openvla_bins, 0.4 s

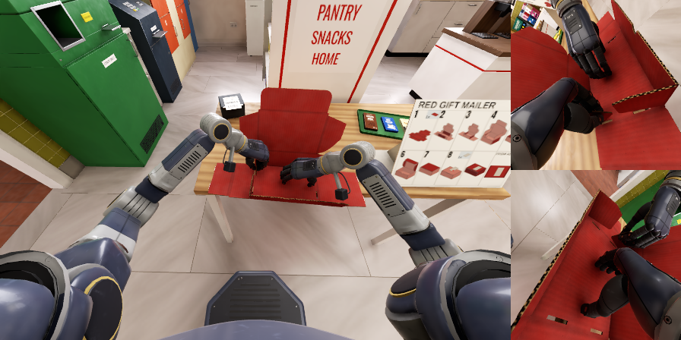R 155 48 631, 2 44 90, -98 -15 10, 77, tips 14 1 124, 20 94 125, 4 93 125, -13 94 122, -27 93 108. L 7 -9 632, -2 48 88, -99 9 -7, 0, tips 14 -37 124, 20 -51 124, 4 -51 125, -12 -53 121, -26 -53 110. Base. Head 0 52. Camera 1344, 0 -62 -79

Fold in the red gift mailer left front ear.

128 128 128 128 128 128 202 128 128 128 128 128 128 128 128 128 128 128 128 128 128 128 130 142 137 137 124 123 0 128 128 128 128 128 128 128 128 128 128 128 128 124 126 129 128 128 128 128 128
